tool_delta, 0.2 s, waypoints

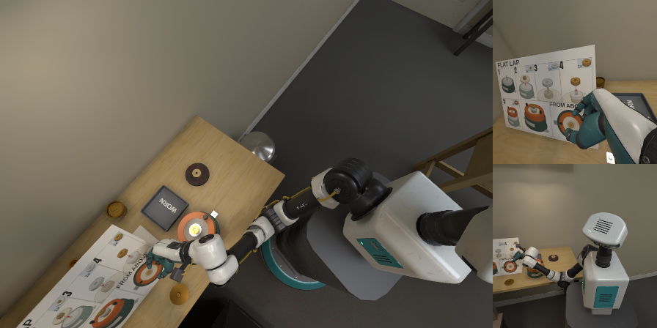R -260 776 -57, -48 65 -59, -78 0 63, 15, tips 15 25 124, 15 68 125, 6 43 74, -10 40 66, -21 39 60. Base. Camera 1792, 2 94 35, 100 -2 0

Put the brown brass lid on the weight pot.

R485465542511505492501t500500500i500501500m500500500r500500500l500500499 B500500500
